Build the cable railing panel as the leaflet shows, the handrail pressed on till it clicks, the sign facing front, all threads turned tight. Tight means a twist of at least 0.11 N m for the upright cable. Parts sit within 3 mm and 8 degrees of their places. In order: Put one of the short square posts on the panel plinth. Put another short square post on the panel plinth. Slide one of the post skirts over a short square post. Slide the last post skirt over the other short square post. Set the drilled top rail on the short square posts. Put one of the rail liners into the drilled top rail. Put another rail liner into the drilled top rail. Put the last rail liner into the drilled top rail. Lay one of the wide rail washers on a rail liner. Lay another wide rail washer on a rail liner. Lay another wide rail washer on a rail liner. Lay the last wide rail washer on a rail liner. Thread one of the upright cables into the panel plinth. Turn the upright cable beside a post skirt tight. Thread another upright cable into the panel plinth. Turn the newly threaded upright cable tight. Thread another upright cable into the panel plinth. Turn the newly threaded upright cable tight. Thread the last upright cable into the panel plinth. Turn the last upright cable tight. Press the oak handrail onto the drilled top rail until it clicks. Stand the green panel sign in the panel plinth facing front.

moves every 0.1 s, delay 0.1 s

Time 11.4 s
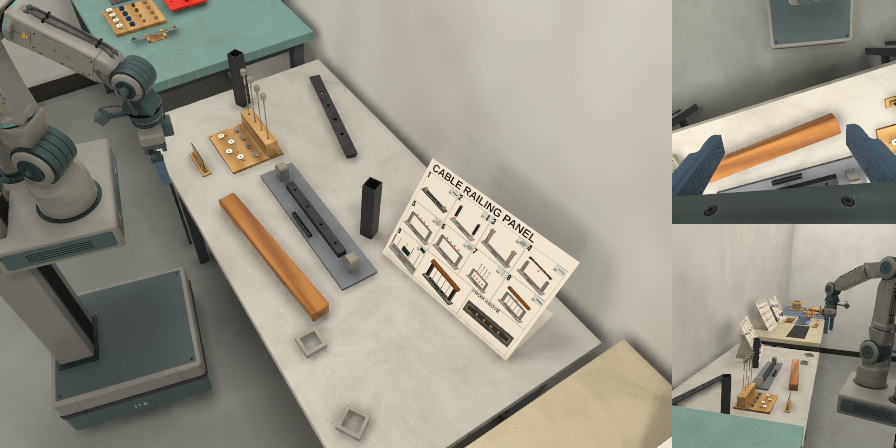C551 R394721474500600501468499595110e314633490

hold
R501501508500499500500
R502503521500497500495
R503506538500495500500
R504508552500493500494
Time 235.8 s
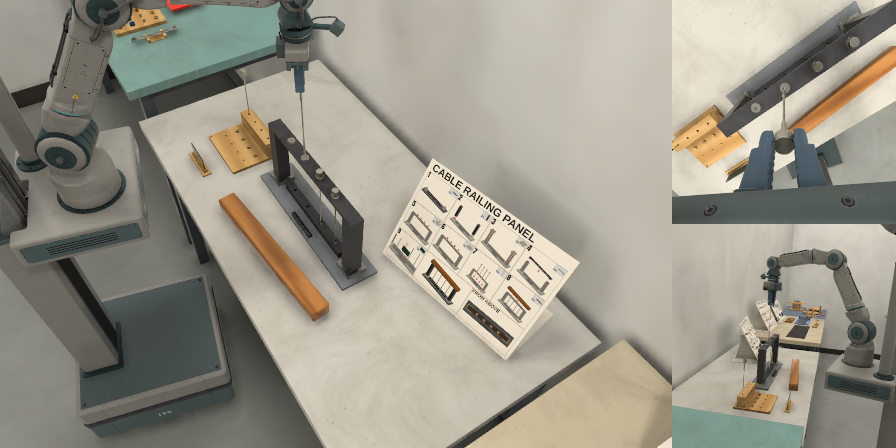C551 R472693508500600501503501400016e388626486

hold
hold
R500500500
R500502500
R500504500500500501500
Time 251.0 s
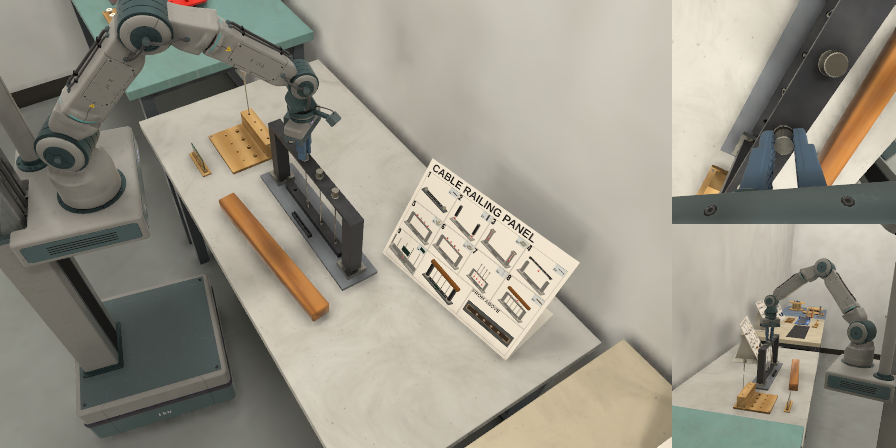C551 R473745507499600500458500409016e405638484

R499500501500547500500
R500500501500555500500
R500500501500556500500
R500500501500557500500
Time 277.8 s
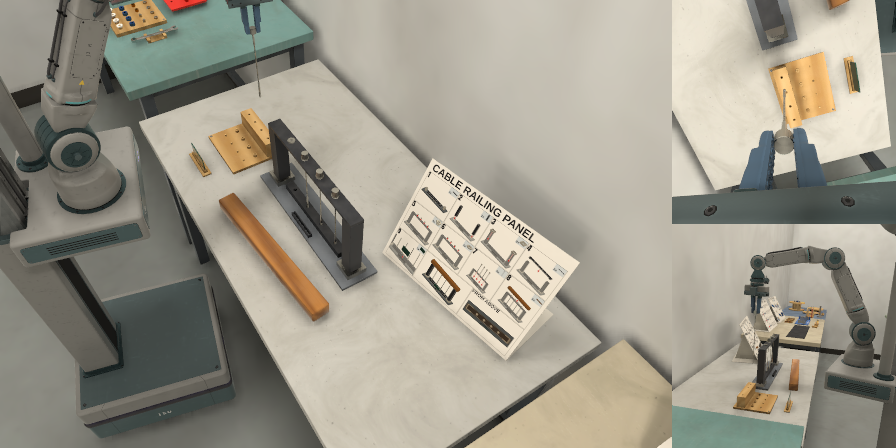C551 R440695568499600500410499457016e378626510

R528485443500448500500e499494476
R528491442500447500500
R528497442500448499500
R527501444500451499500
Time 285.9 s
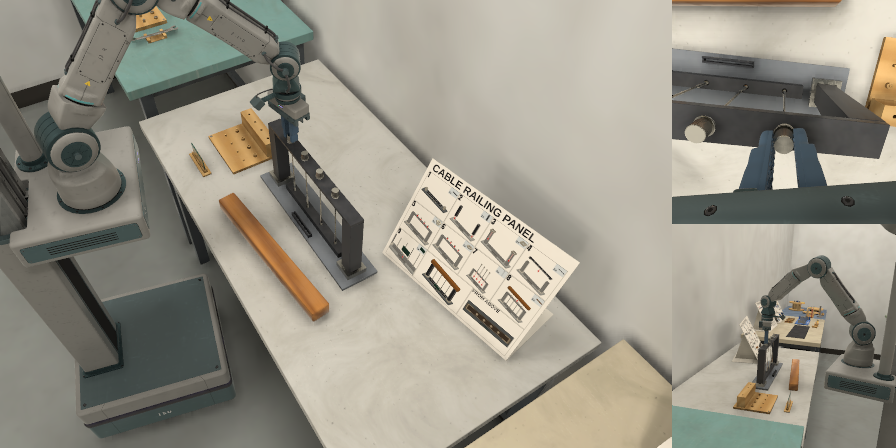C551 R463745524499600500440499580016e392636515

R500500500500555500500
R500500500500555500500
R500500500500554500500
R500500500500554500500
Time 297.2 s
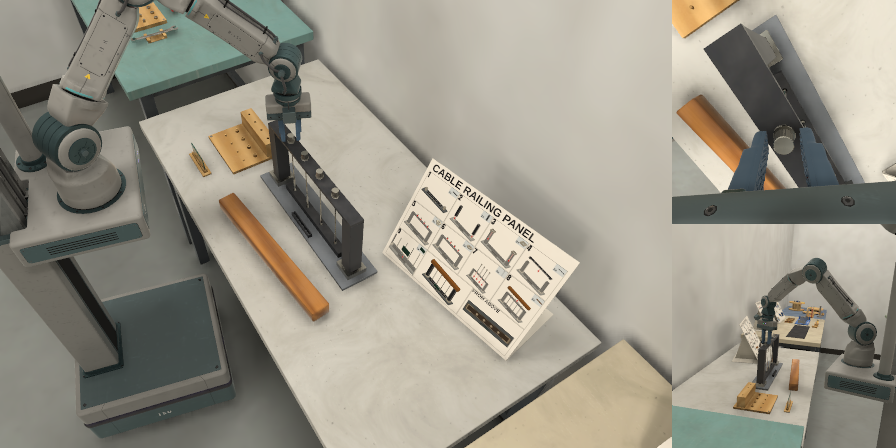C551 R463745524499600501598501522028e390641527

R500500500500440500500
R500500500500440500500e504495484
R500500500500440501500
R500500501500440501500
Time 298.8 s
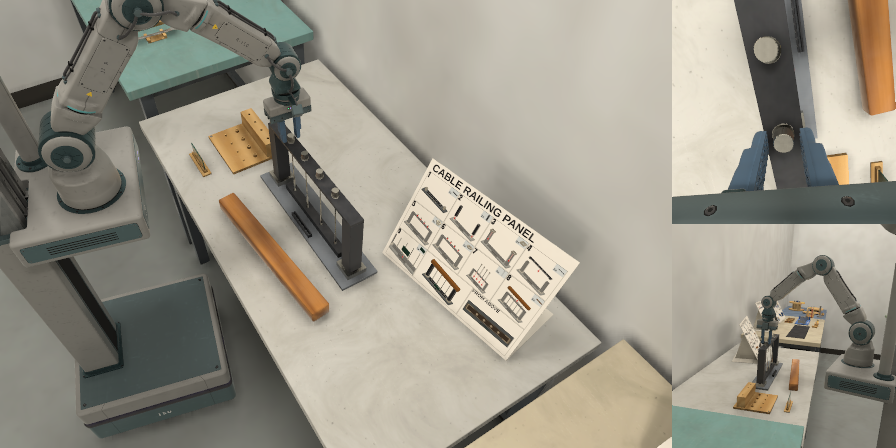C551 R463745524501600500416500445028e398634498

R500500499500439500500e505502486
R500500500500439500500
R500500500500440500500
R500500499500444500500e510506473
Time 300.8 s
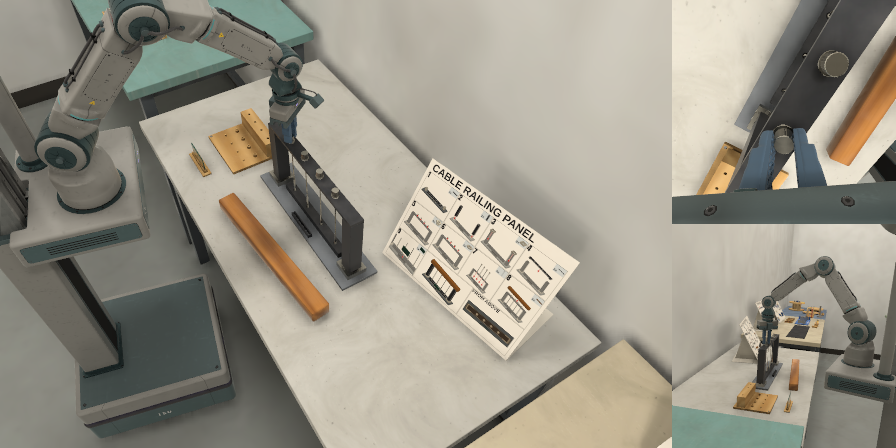C551 R463746523500600500452500413016e401635489

R500499501500557499500
R500499501500557500500
R500499501500557500500
R500499501500556500500
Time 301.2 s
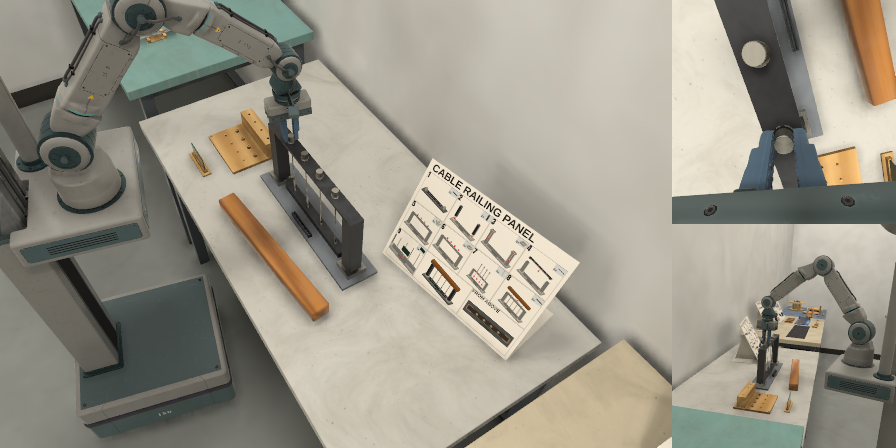C551 R463746524500600499403500476016e399635496

R500499501500556500500
R500499501500557500500
R500499501500557500500
R500499501500557500500
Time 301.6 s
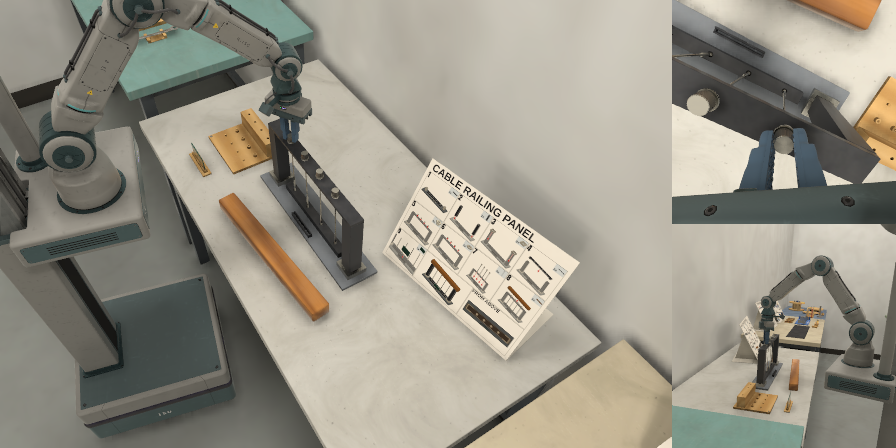C551 R463746524499600499416500554016e397635502

R500499501500557500500
R500499501500557500500
R500499501500556500500
R500499501500556500500
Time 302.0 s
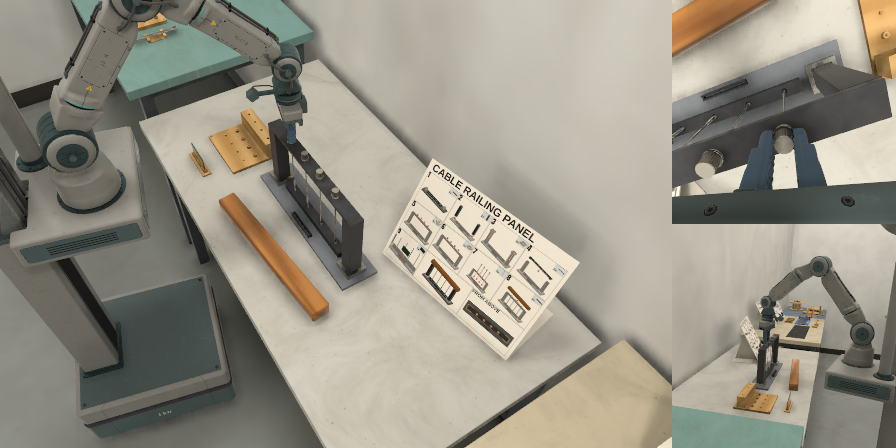C551 R463746524499600500483500599016e395635508

R500499500500557500500
R500499500500557500500
R500499500499557500500e494505521
R500499500499557500500
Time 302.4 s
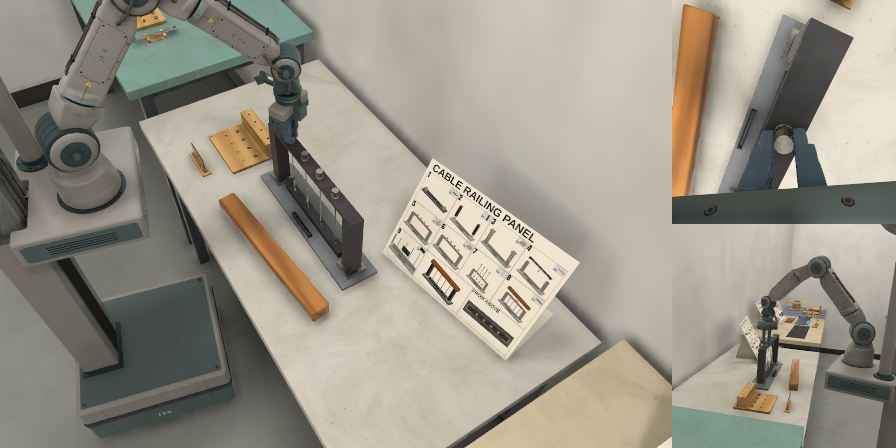C551 R463746524499600501560500580016e393636514

R500499500500557500500
R500499501500556500500
R500499500500556500500
R500499500500557500500
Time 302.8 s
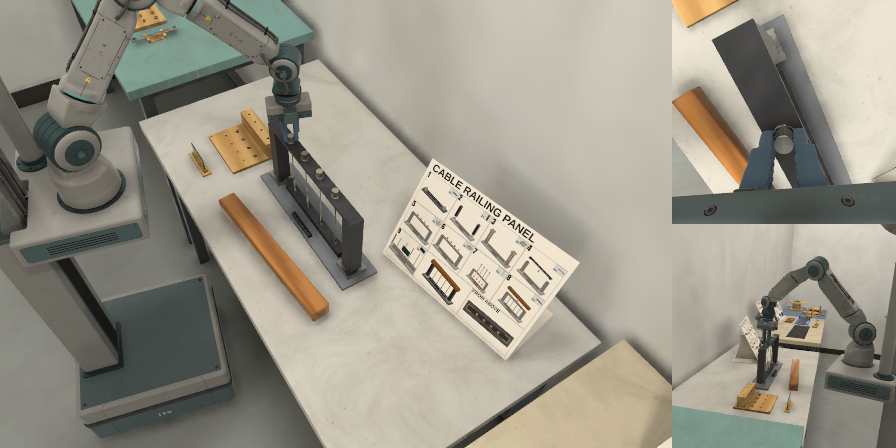C551 R463746524499600501599501511016e391639522

R500500500500557500500
R500500500500557500500
R499500500499557500500e493512524
R499500500499557500500e493515527
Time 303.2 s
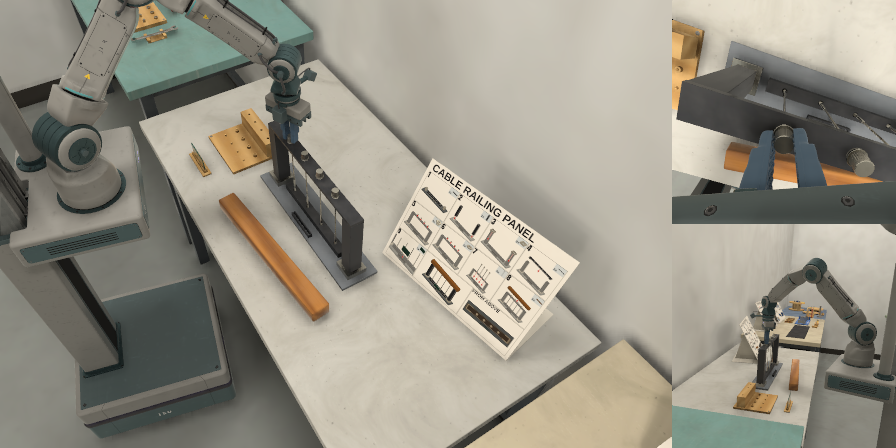C551 R463746524500600502576502435016e389642529

R500499500500553500500
R500499500500534500500
hold
hold
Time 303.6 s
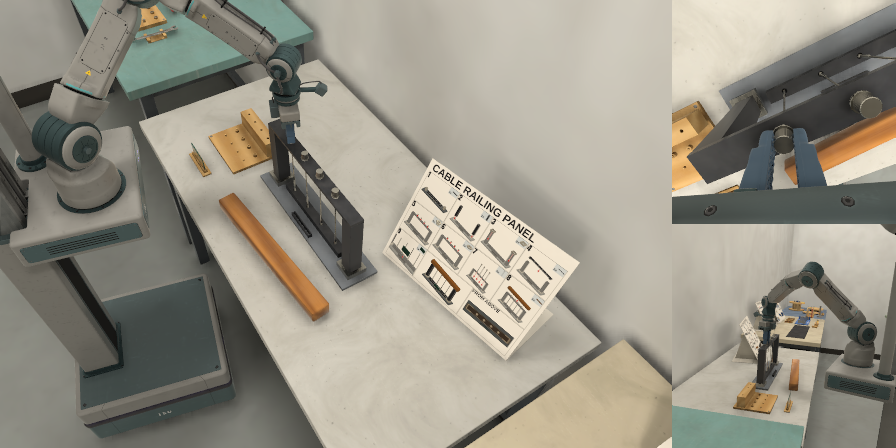C551 R463746524500600502516502401016e387647538

hold
hold
R500499500500500500512
hold
hold
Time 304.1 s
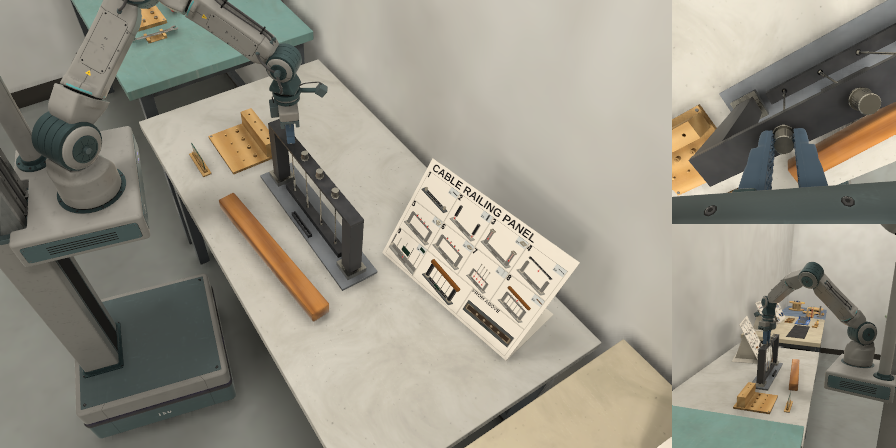C551 R463746524500600502514502401029e387647538

hold
R499500500499496500500
R499500500499476500500
R500500500500454500500
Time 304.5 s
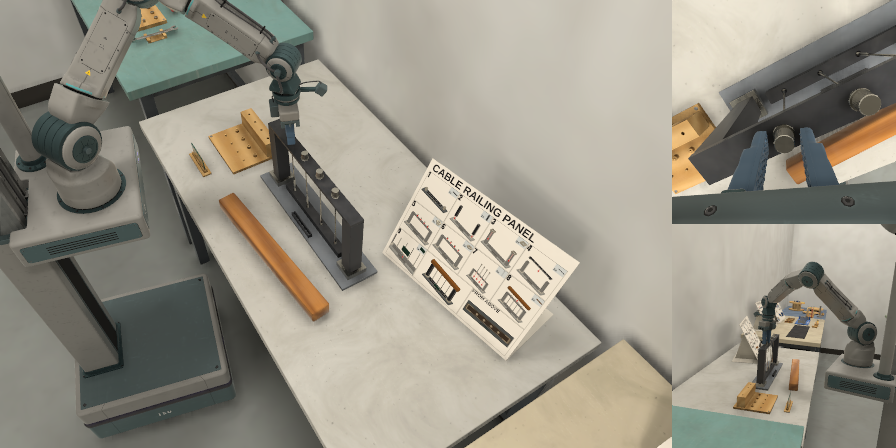C551 R463745524500600501520501402028e386647538

R501500499501442500500
R501500499500439500500
R500500500500439500500e505491482
R500500500500440501500
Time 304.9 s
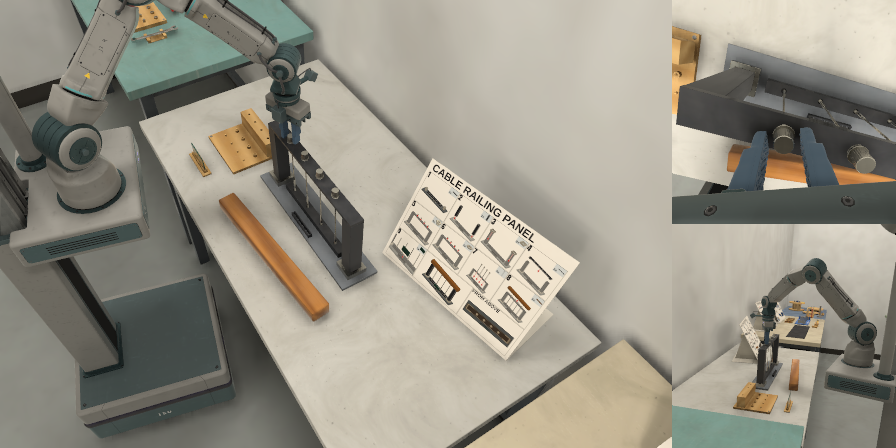C551 R463745524500600501586501448028e388642530

R500500500500440501500
R501499500500440500500
R500499500500439500500
R500500500500439500500
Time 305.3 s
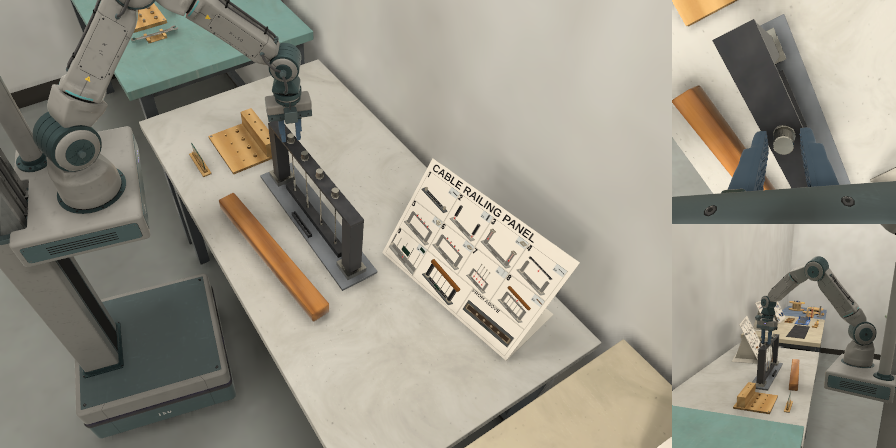C551 R463745524499600501595500532028e391639523

R500500500500440501500
R500500500500440501500
R500500500500440500500
R500500500500440500500
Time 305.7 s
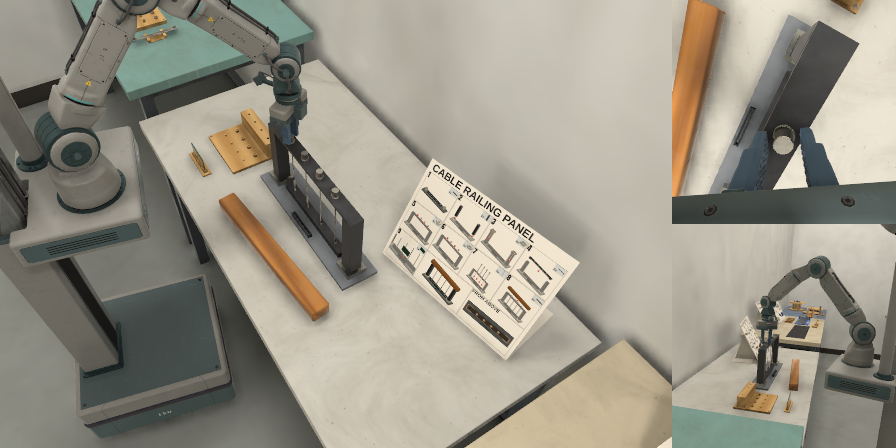C551 R463746524499600500536501593028e393636515

R500499500500440500500
R500500501500439501500e504498486
R499500500500439501500
R499500501500440500500
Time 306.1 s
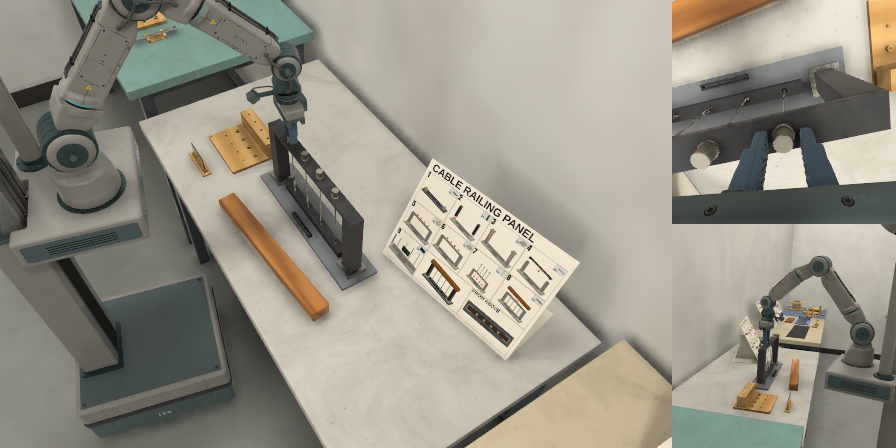C551 R463746524499600499451500587028e395635508

R500500500500440500500
R500500500500440500500
R500500500500440500500
R499499499500439500500
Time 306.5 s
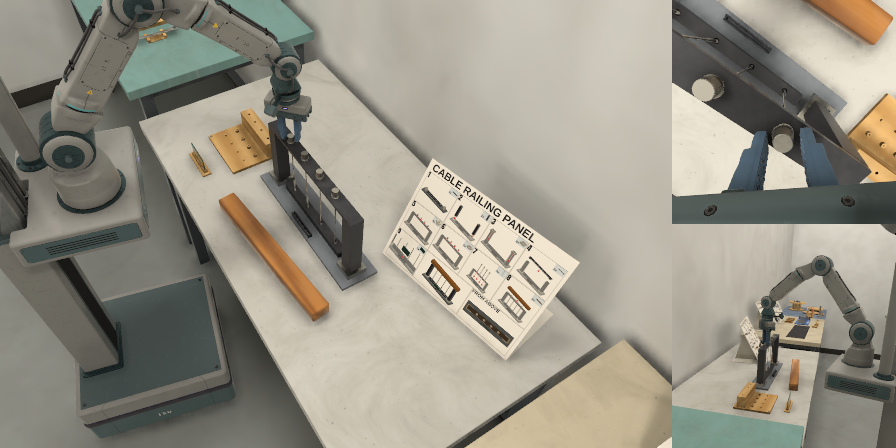C551 R463746524500600499402500519028e397634501

R499500499500439500500
R500500500500440501500
R500500500500440501500e505502486
R500500500500440500500
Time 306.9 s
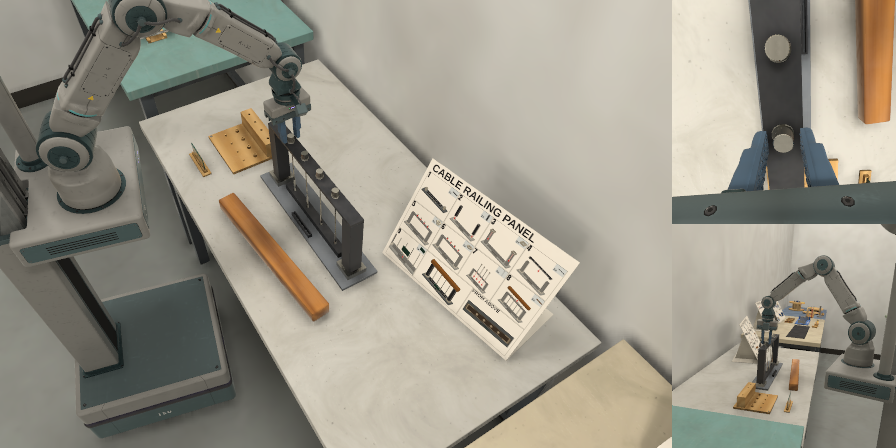C551 R463746524500600499423499437028e400635494

R499500500500439500500
R500500499500439500500
R501500499500440500500
R500500500500444500500
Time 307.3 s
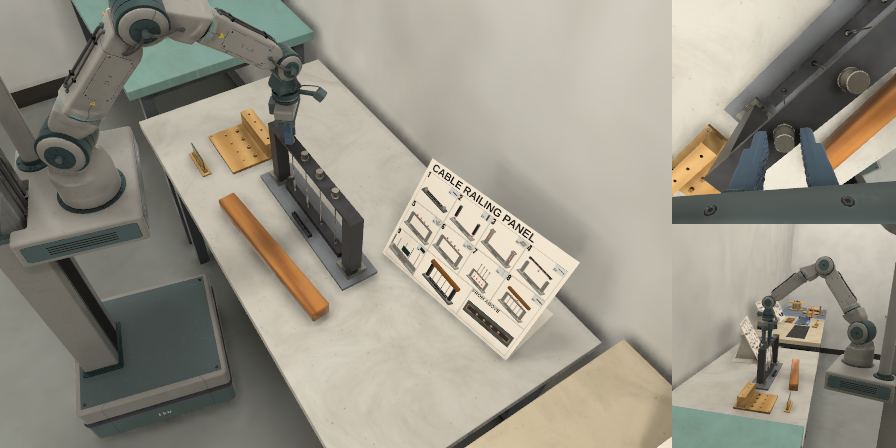C551 R463746523500600499500499400028e402636487

R500500500500464500500
R500500500501486500500
hold
hold
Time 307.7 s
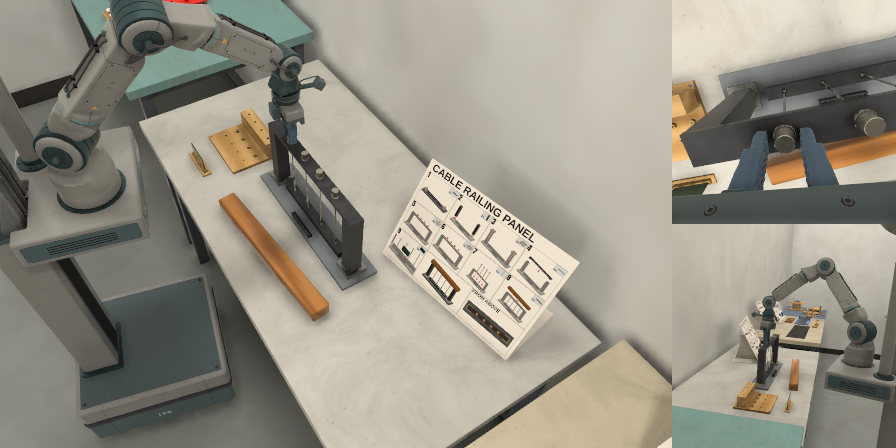C551 R463746524500600500542500409028e404637482

R500500499500501500479e502502497
Re502502495
hold
hold
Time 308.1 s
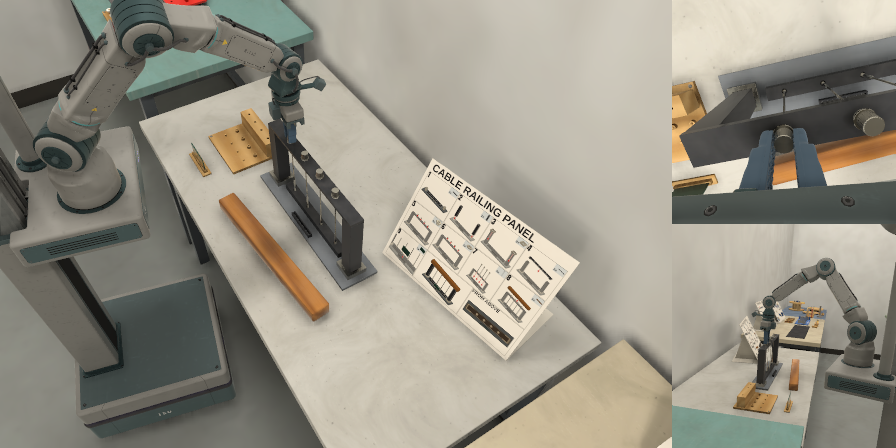C551 R463746523500600500541500409016e404638481

R500499500500503500500e502502497
R500499501500522500500e500500501
R500500501500542500500
R500500501500552500500
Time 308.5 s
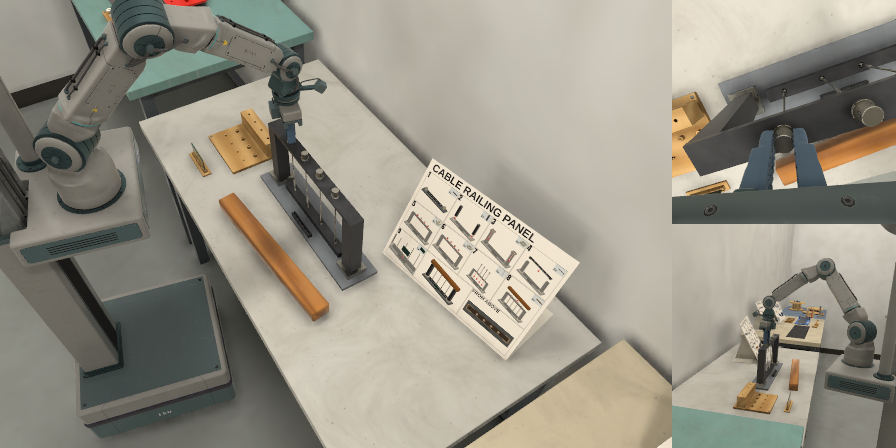C551 R463746523500600500521500402016e404638480

R500500501500554500500
R500500501500555500500
R500500501500555500500
R500500501500554500500
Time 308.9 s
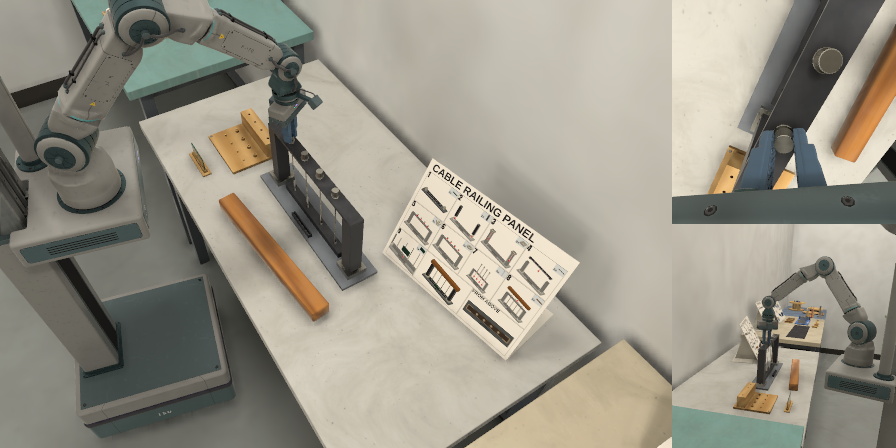C551 R463746523500600500446500416016e402636487

R500500501500554500500
R500500501500555500500
R500500501500555500500
R500500501500555500500
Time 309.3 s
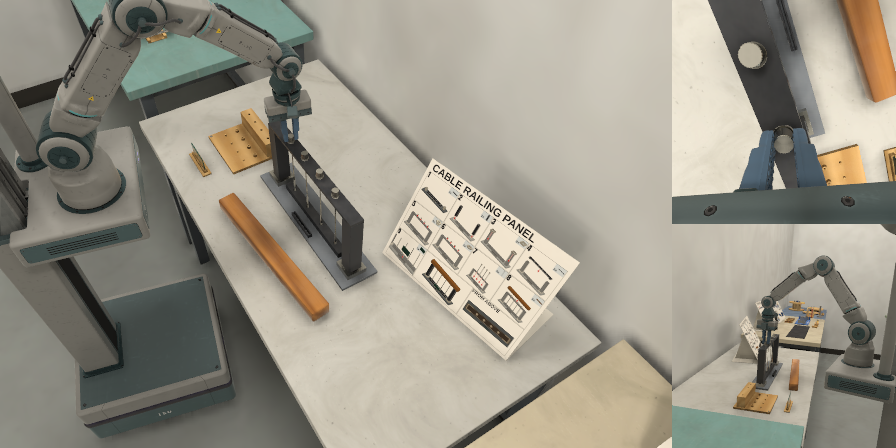C551 R463746524500600499402500479016e400635493

R500500501500554500500
R500500501500554500500
R500500501500554500500
R500500501500555500500
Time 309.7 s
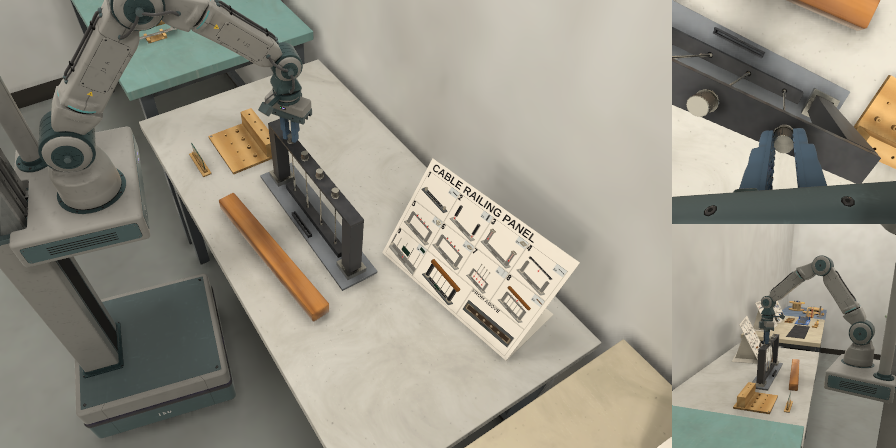C551 R463746524499600499416500555016e398635499

R500500501500555500500
R500500501500555500500
R500500501500554500500
R500500501500554500500
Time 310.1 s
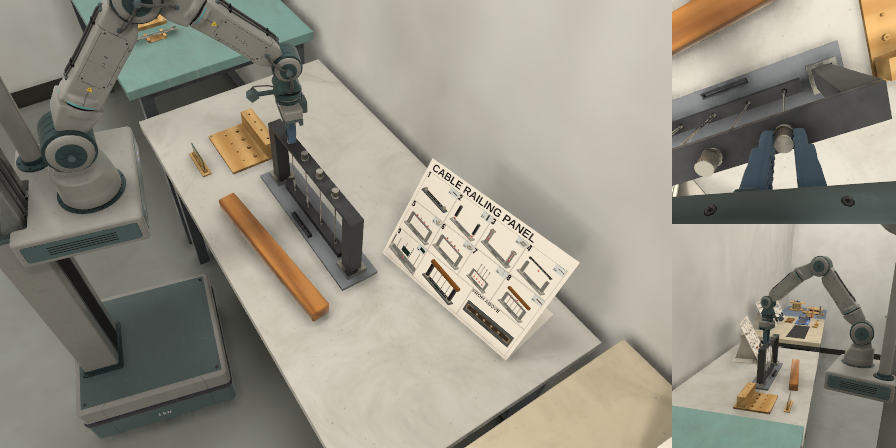C551 R463746524499600500480500598016e396635505

R500500500500555500500
R500500500499555500500
R500500500499554500500
R500500500500554500500
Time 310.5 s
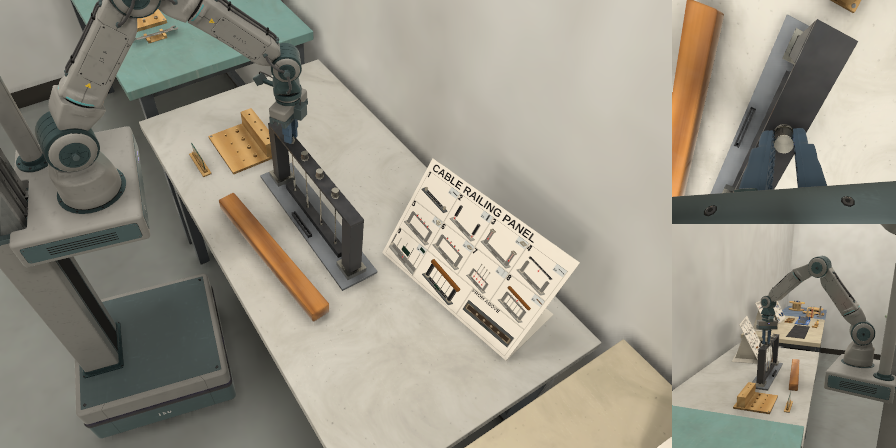C551 R463746524499600500556500583016e394636512

R500500500500555500500
R500500500500555500500
R500500500500554500500
R500500501499554500500
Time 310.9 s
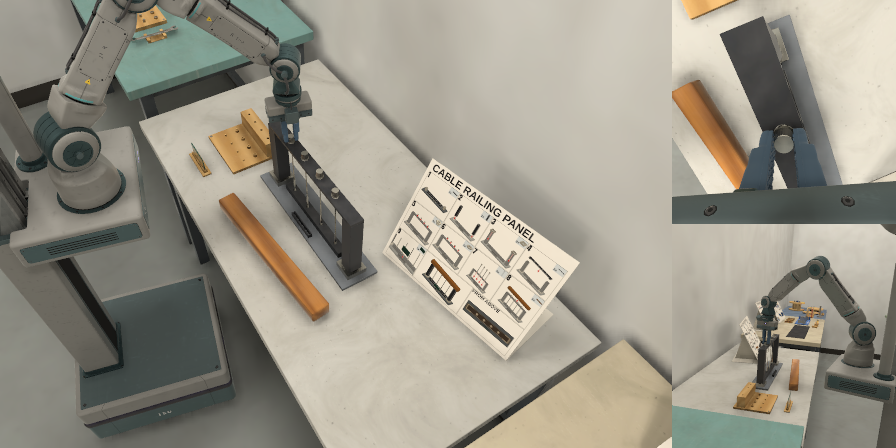C551 R463746524499600502598501519016e392637518

R500500501499553500500
R500500500500544500500
R500500500500535499500
R500500500500530499500
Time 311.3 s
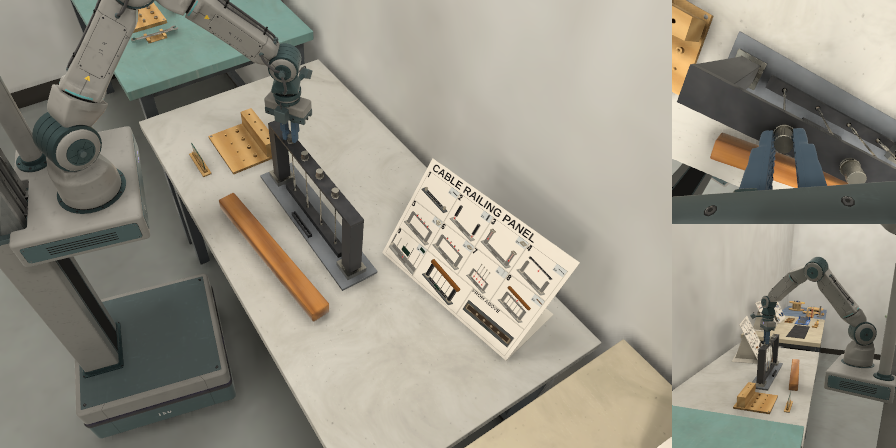C551 R463746524499600502588501452016e390639524

R500500500500528500500
R500500500500528500500
R500500500500527500500e496508516
R500500500500521500500
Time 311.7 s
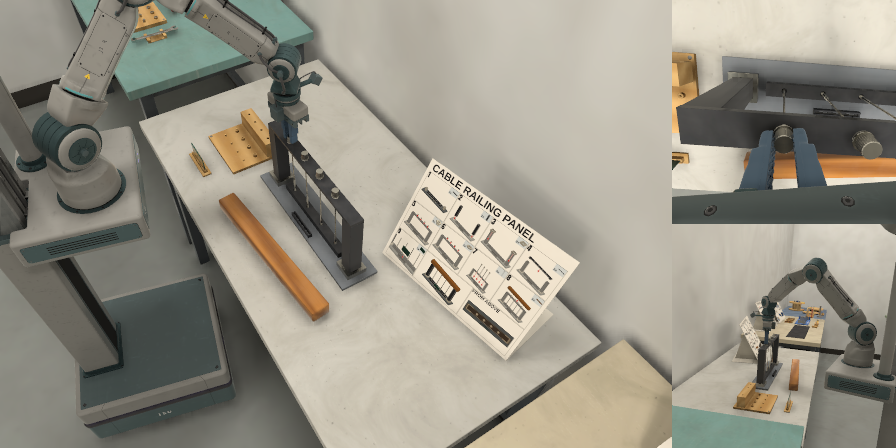C551 R463746524500600502561501421016e389641528

R500500500500491500500e502497493
R500500500500484500500
hold
hold
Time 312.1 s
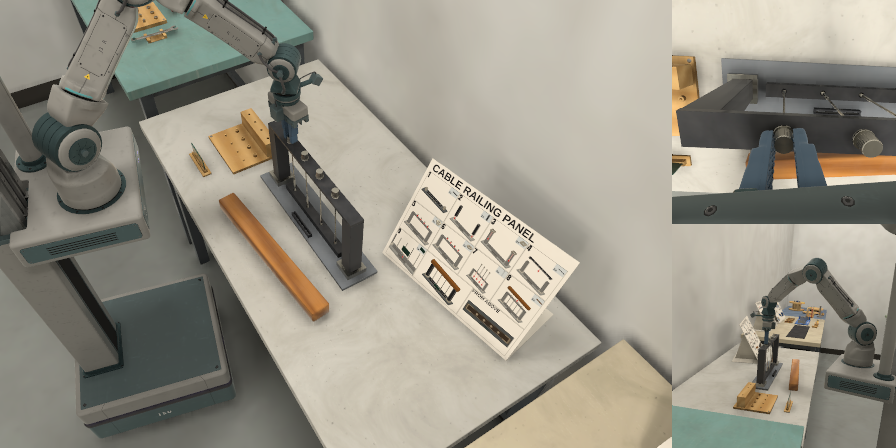C551 R463746524500600502563501422016e389641529

hold
R500500500500505500500
R499500500500510500500
R499500500500513500500
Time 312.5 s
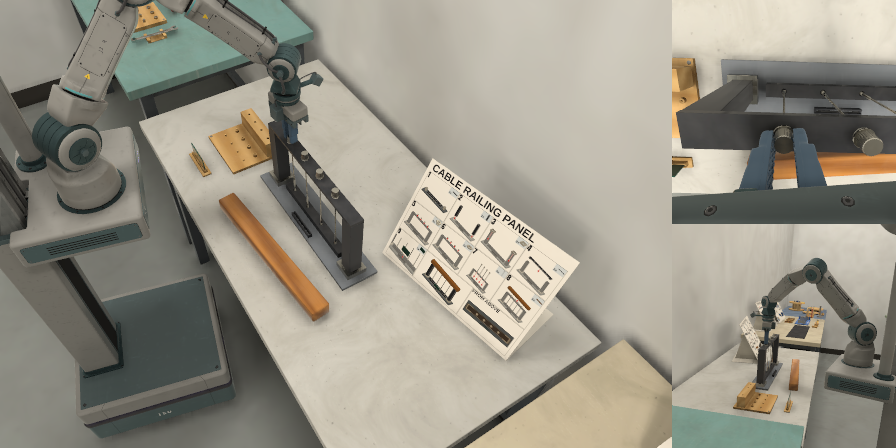C551 R463746524500600502560501420016e389641529

R499500500500513500500
R499500500500509500500
hold
hold
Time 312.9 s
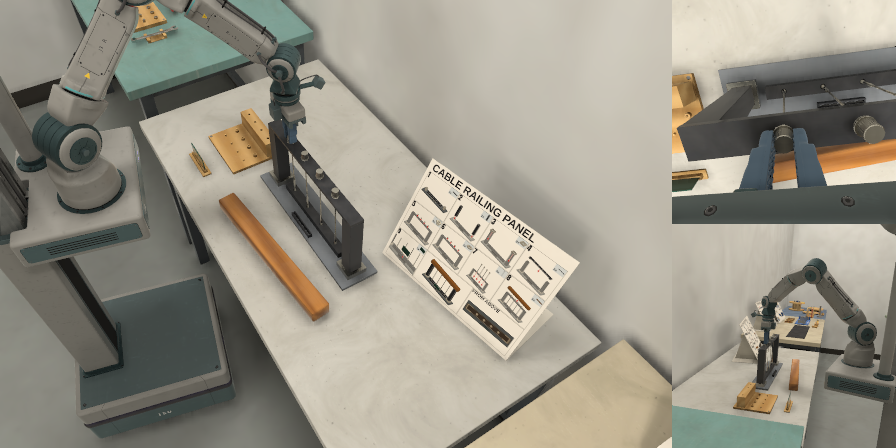C551 R463746524500600502548501412016e388642530

R500500500500501501516
hold
hold
hold
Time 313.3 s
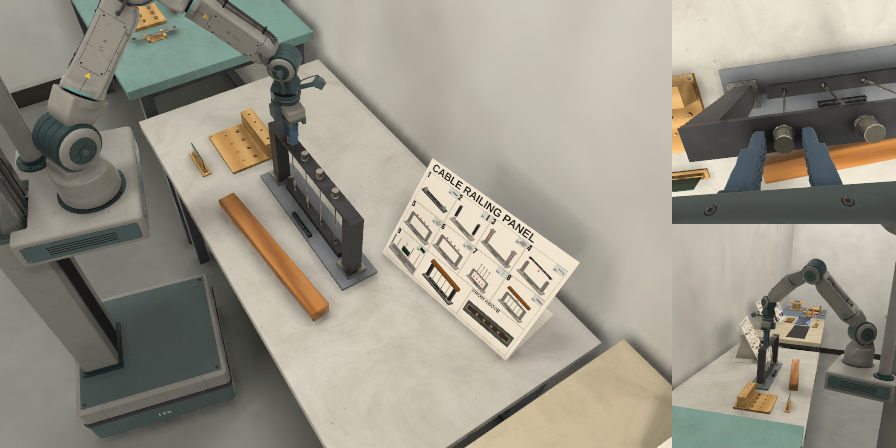C551 R463746524500600502547502412032e388642530

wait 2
R500487499
R499474496500497500506
R494466480500487499500
R489470462500476500509
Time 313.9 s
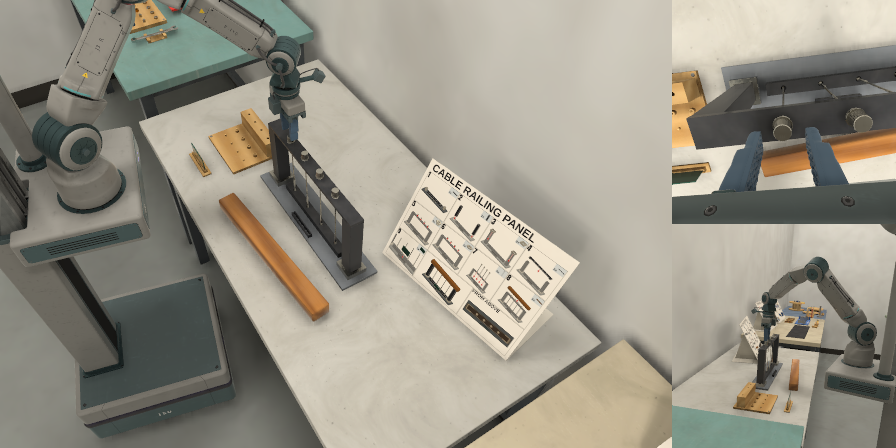C551 R462739523500600502551501414038e387640529

R486490448500469500500
R486515444500465500508
R486535449499462500500
R488544455499461500509
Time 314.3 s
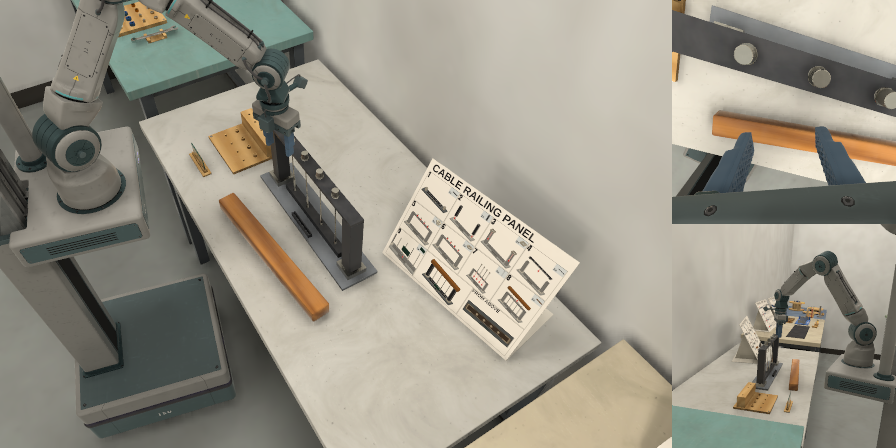C551 R457738502500600502584501445055e385632516

R490550459499461501500
R492553461500461500508
R492555464500461500500
R492555466500462500508
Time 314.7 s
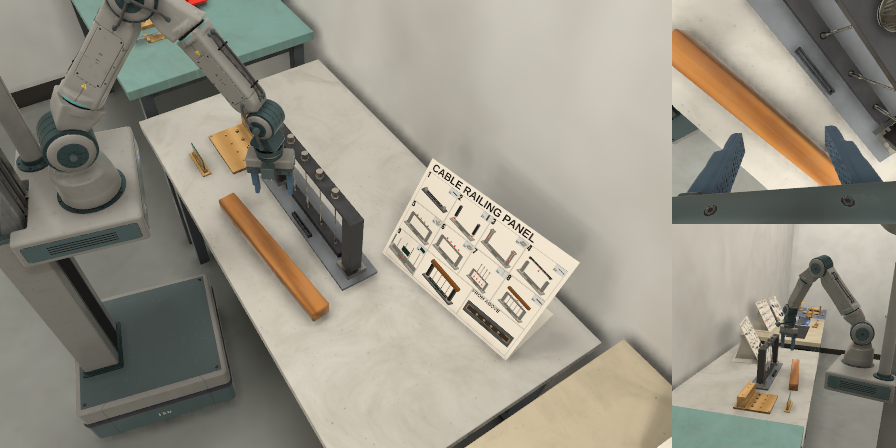C551 R454760485500600501600500498072e396635505

R492555468500462500500
R491553471500464500504
R492542477500471499500
R494529485501480499500
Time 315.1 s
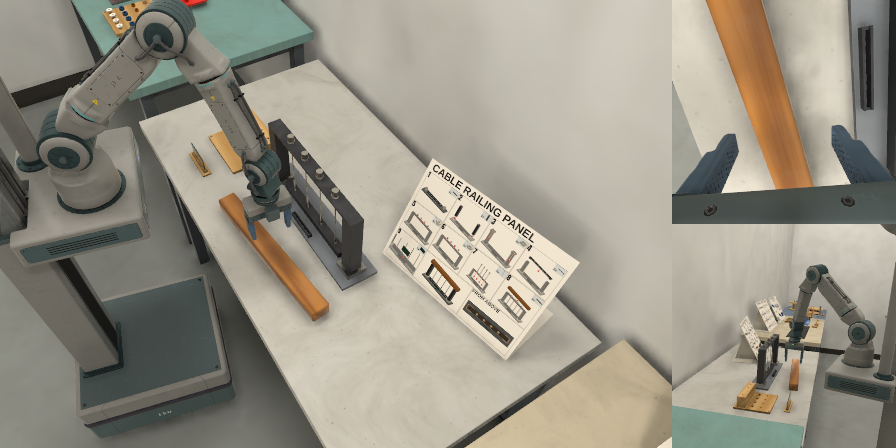C551 R450782472500600500587500549084e411645490

R497515492500489500500
hold
hold
hold
